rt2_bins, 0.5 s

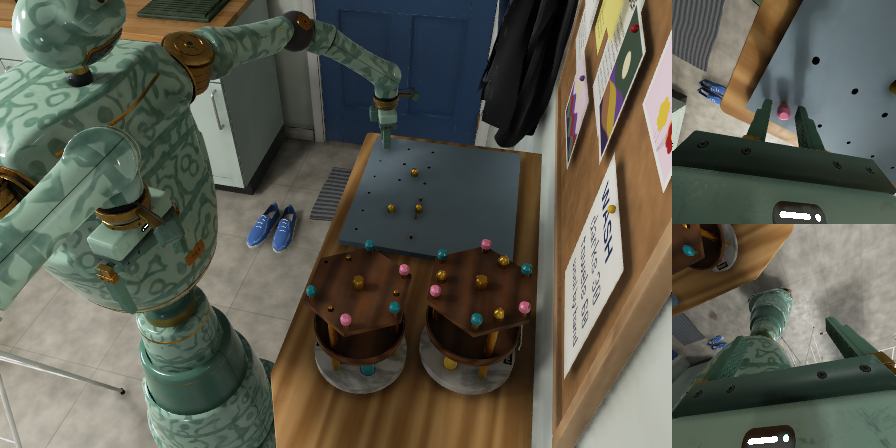R 273 -200 419, 0 0 -100, 0 -100 0, 110. L 303 688 40, 0 -1 -100, 47 -88 1, 33. Base. Camera 744 -541 1016, -32 63 -71, 91 41 -5

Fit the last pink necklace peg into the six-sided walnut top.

0 128 128 128 128 128 128 0 128 128 137 128 128 128 254 128 128 128
